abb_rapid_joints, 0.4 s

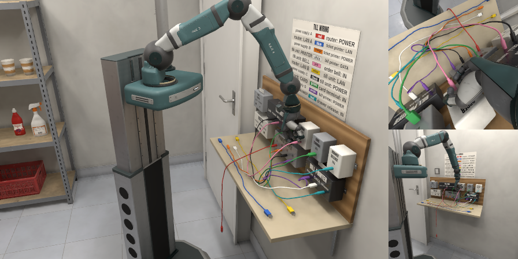R joints -29 54 97 19 -122, 554 236 1069, 64 -23 -73, -60 44 -67, 14, tips 18 27 106, 17 67 107, 7 44 73. Torso joints 936. Base. Camera 897 -918 1664, -54 73 -41, 81 58 -3
MoveAbsJ [-29.3,53.6,97.2,19.2,-121.7], vmax, fine, tool0;
g_MoveTo 13.8;
Set_thumb [17.5,26.6,106.2];
Set_index [17.3,66.9,107.4];
Set_middle [6.6,43.7,73.3];
Set_torso [936.2];
Set_base [0.0,0.0,0.0];

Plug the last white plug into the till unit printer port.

MoveAbsJ [-27.8,44.5,108.7,14.7,-118.7], vmax, fine, tool0;
g_MoveTo 13.0;
Set_thumb [17.5,26.7,106.2];
Set_index [17.3,67.0,107.3];
Set_middle [6.6,43.8,73.9];
Set_base [0.1,0.0,0.0];
